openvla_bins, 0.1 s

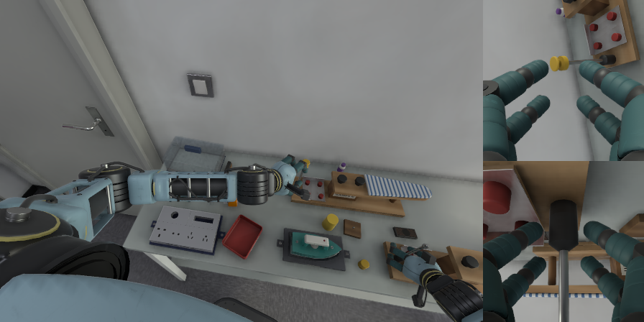R 506 293 669, 17 -6 98, -97 -19 16, 34, tips 18 -25 131, 19 25 131, -19 24 132, -19 -25 131. L 161 39 623, 62 -7 78, -29 91 31, 25, tips 19 21 131, 19 -21 131, -19 -21 131, -19 21 131. Base. Head 23 52. Camera 1569, 0 -62 -79

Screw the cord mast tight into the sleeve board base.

128 127 129 128 128 128 57 128 128 128 128 128 128 128 128 128 128 128 128 128 128 128 128 128 128 59 128 128 128 128 128 128 128 128 128 128 128 128 128 128 128 128 128
